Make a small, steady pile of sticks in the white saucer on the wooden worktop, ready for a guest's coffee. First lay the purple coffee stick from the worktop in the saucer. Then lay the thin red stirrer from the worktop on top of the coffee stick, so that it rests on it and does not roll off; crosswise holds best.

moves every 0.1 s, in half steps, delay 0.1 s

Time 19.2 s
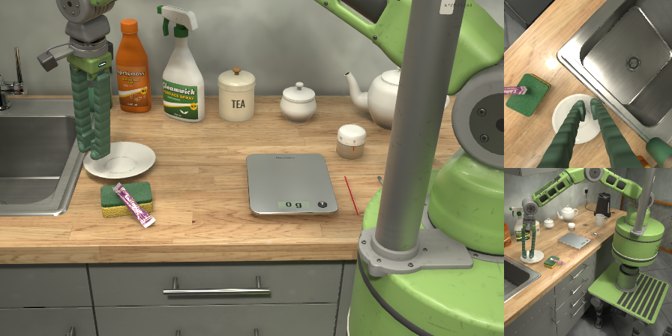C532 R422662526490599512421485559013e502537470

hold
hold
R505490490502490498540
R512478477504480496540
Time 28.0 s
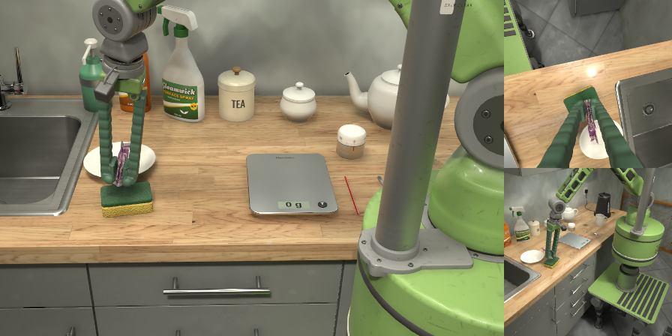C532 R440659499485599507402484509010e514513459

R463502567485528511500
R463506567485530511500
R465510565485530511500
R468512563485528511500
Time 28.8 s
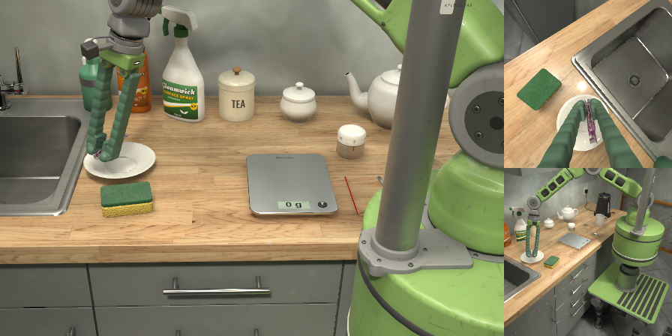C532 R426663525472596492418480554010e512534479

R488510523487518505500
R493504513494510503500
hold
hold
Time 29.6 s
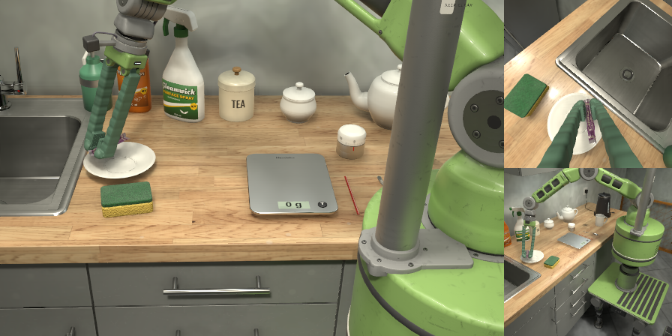C532 R424666529467594488425482563010e511539483

R498518502502494500511
R498508500502496500500
hold
hold
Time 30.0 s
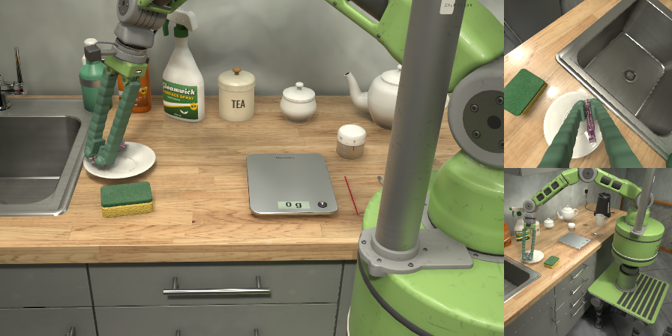C532 R423669529468594488423481561010e511541484

hold
hold
hold
hold
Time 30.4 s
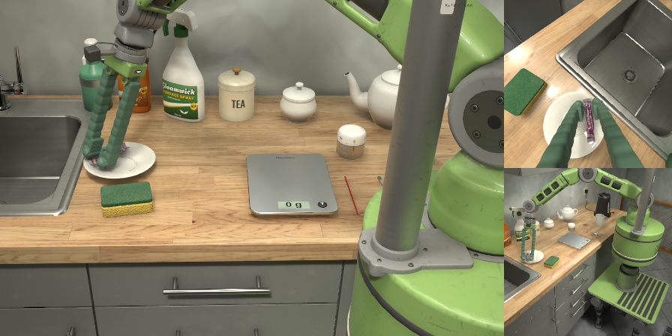C532 R423669529468594488423481561021e511541483

hold
hold
hold
hold
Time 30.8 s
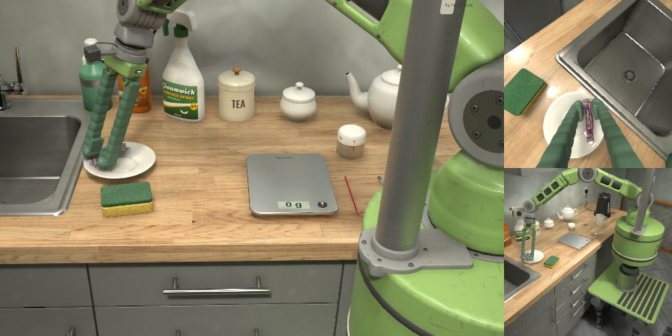C532 R423669529468594488423481561021e511541483

hold
R500488500
R502474500
R516458500
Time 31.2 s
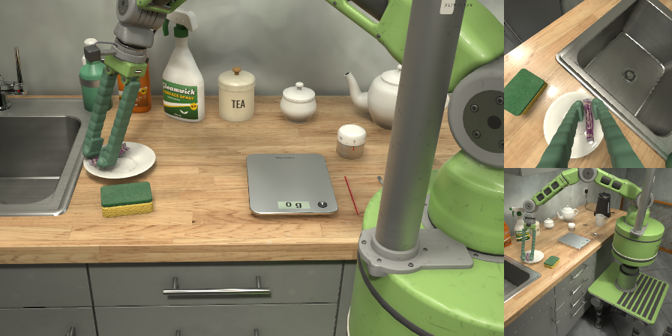C532 R423667529468594488423481561021e511539483

R536452498500500500497
R567466493498504498500
R592484489495510493500
R603494490493516489500
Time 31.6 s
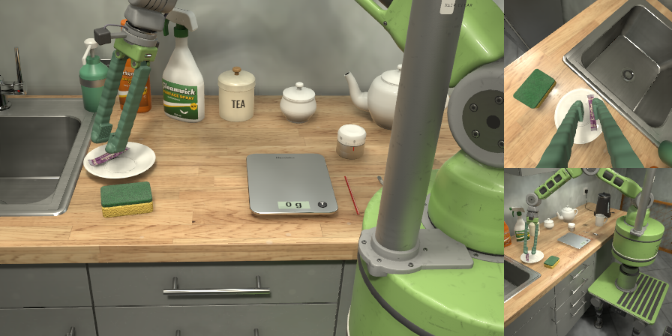C532 R434659528468594489424481563020e519526481

R605498490493518487500
R606500488493518487500
R606500488493518487500
R605500490491518485500
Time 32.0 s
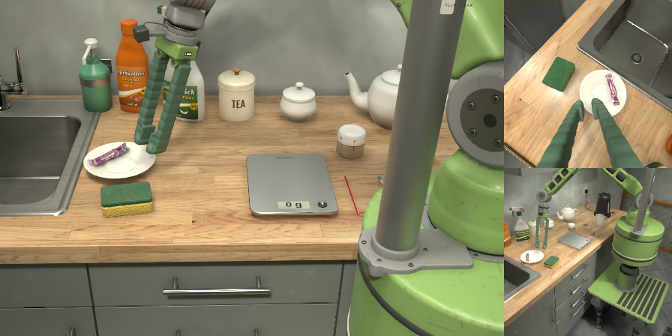C532 R457659526473595489433489573018e529516480

R603502490493518485500
R603502490493518487500
R606500488493518487500
R606500488495520487500
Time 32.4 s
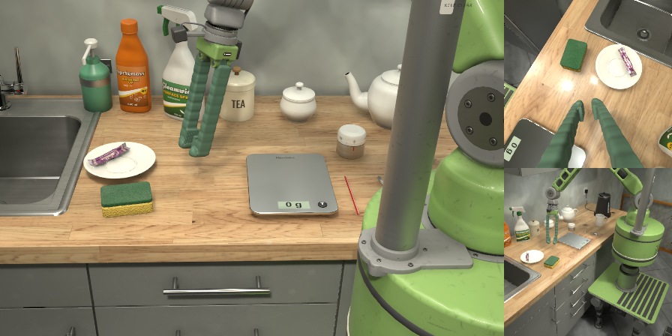C532 R479659523479597487443498582018e538509480

R603500490495520485500
R603500490495518485500
R605500490495518485500
R606500488495518487500
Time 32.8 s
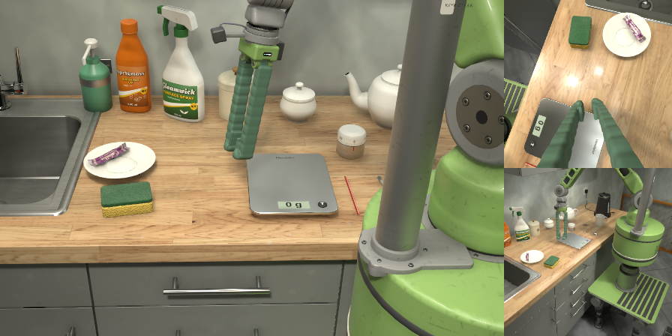C532 R502659521485598487456505590018e547503479

R606500488495518487500
R605500490497520486500
R603502490497520486500
R603502490497518486500
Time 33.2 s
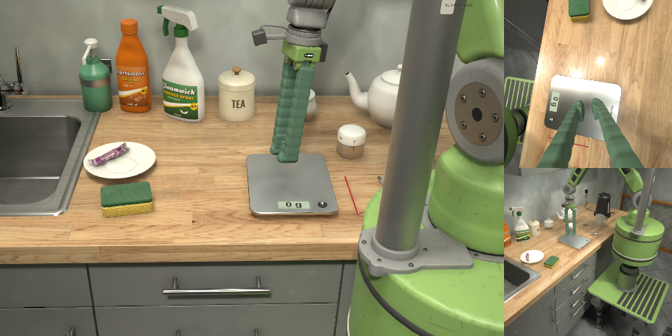C532 R525659518491599486471510595018e557499478

R603506490497518486500
R591512491499520486500
R577518494499520488500
R557520496499516488500
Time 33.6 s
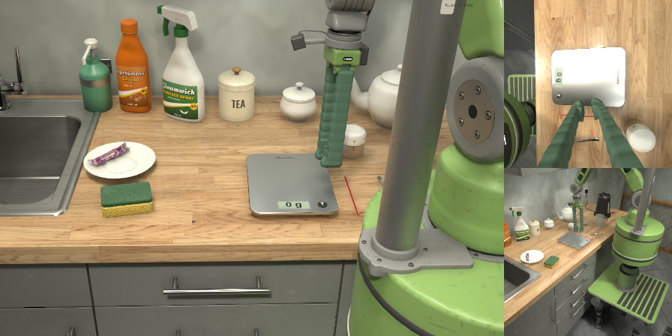C532 R546661516496599486486513598018e565497479

R541518496499512490500
R520510498
hold
hold
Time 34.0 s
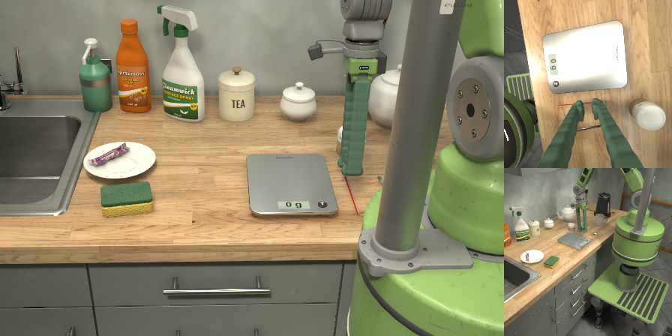C532 R554664515500599485494515599018e566498480

hold
hold
hold
R500516500
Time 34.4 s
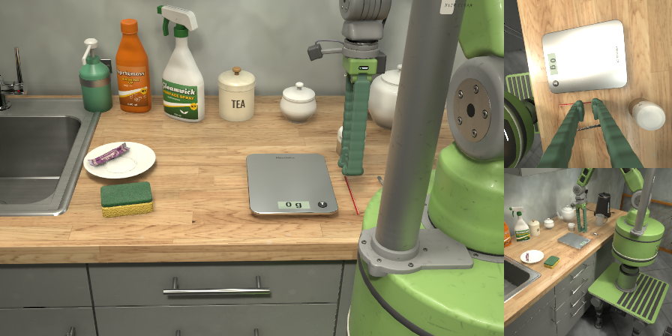C532 R553664515501599485494515599018e565498480

R500530500
R502536500
R502532500
R502524500
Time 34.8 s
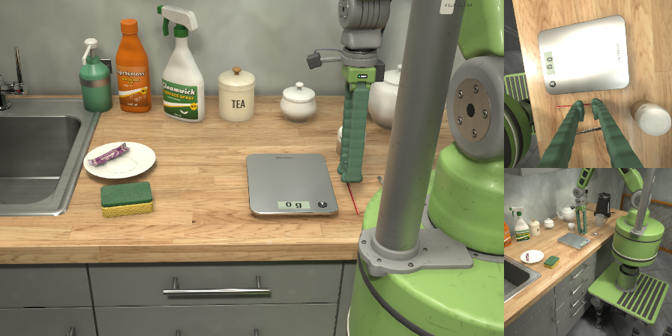C532 R554670515501599485494515599018e564503485

R500516500
R501508488
R500508476
R501506466
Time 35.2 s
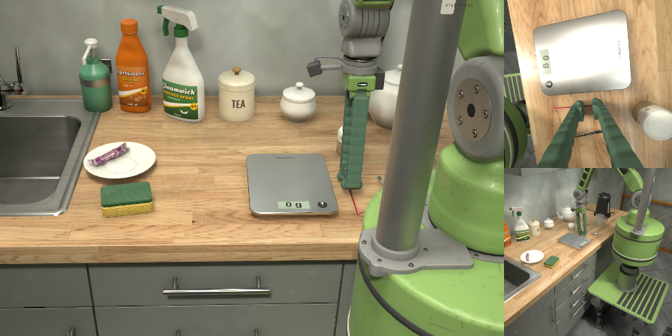C532 R554672514501599486494514599019e564503485

R502506458
R502508456
R504508456
R505506454
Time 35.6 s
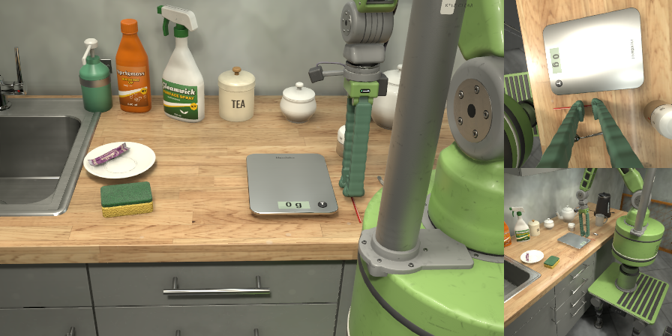C532 R554672507500599487494513599019e564500482

R505506454
R502506456
R502506456
R502506458
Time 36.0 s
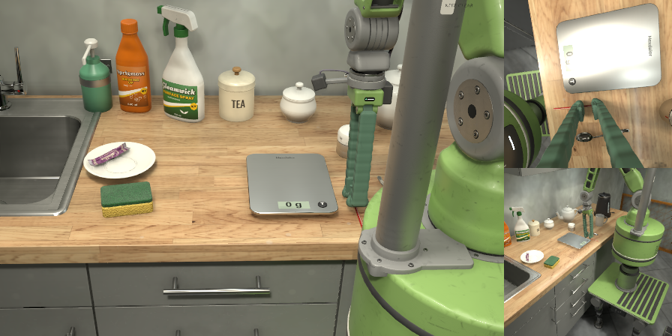C532 R555672498501599487494513599019e563498479

R504506456
R504506456
R502506456
R502508456
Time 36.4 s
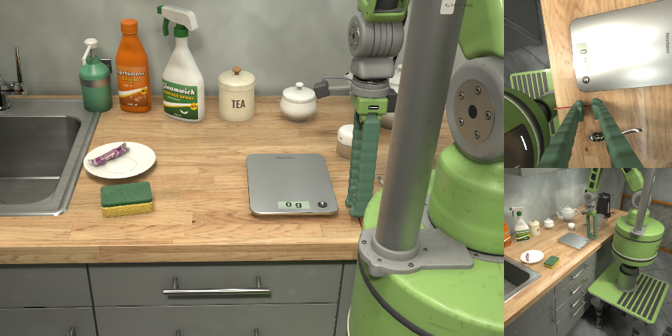C532 R555672490501599487494513599019e562496477

R502508458
R504506464
R503506472
R502506484
